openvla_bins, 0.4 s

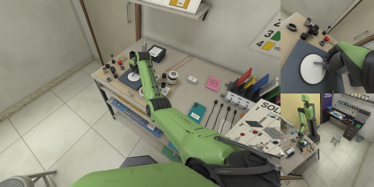R -36 -161 804, 10 46 88, -56 -71 43, 7, tips 15 35 124, 24 57 125, 6 57 125, -10 40 66. Base. Camera 614, 0 -58 -82

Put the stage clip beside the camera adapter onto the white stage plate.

128 128 128 128 128 128 0 129 133 125 127 125 127 127 124 126 128 128 126 128 128 128
